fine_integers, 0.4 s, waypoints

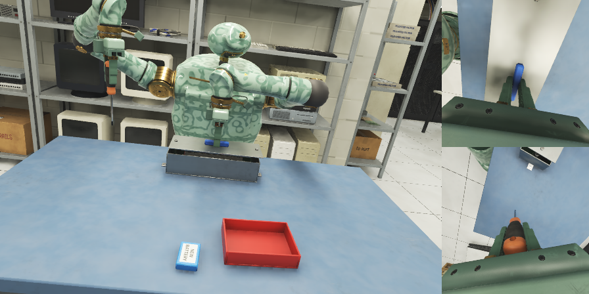R 430 -344 275, 1 0 -100, 80 60 1, 31. L 433 2 108, -1 0 -100, 100 0 -1, 14. Base. Camera 1380 -23 463, -93 4 -36, 0 99 12
43036,-34370,27459,14051,28015,103,3146,43256,222,10774,-22140,-22231,58,1364,0,0,0

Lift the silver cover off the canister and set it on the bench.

43001,-34332,27511,14048,28010,99,16,53031,12239,11628,-22145,-22250,50,15,1,-1,-1
